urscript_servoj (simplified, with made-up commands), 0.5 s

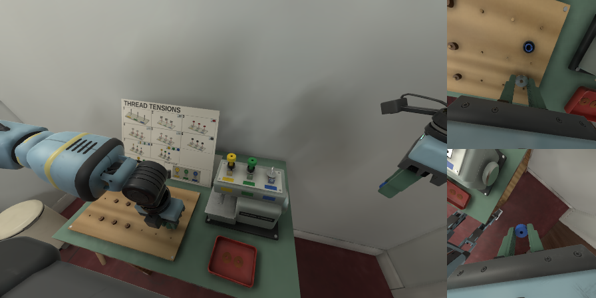R joints 125 55 -74 113 102 -108 -167, 449 -267 252, 1 0 -100, 75 -66 0, 25. L joints 132 52 -124 135 79 -68 83, 354 224 29, 0 0 -100, 0 -100 0, 25. Torso joints 385. Base. Head 13 41. Camera 204 19 503, 73 17 -66, 23 -97 0
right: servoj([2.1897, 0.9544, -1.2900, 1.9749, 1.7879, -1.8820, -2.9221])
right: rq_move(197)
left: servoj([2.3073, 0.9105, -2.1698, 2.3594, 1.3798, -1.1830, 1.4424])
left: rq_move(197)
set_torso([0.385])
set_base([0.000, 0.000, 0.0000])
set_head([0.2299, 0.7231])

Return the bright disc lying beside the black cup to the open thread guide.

right: rq_move(212)
left: servoj([2.4007, 0.8103, -2.0835, 2.3195, 1.5611, -1.2245, 1.4520])
left: rq_move(204)
set_base([0.000, 0.000, -0.0002])
set_head([0.2279, 0.7226])
